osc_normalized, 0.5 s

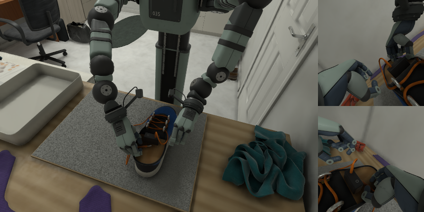R 656 91 86, -16 43 -89, 91 42 4, 6, tips 16 26 91, 15 53 92, 5 37 62, -8 34 56. L 631 182 116, 54 -17 -82, -84 0 -55, 7, tips 15 -25 91, 15 -54 92, 5 -36 62, -8 -34 55. Base. Camera 939 224 582, -68 -19 -71, -30 95 3

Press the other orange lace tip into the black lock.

[0.000, 0.000, 0.000, 0.000, 0.000, 0.000, 0.82, -0.011, -0.007, -0.003, 0.000, 0.000, 0.000, 0.000, 0.000, 0.000, 0.000, 0.000, 0.000, 0.000, 0.000, 0.000, 0.000, 0.000, 0.000, 0.83, 0.000, 0.000, 0.000, 0.000, 0.000, 0.000, 0.000, 0.000, 0.000, 0.000, 0.000, 0.000, 0.000, 0.000, 0.000]
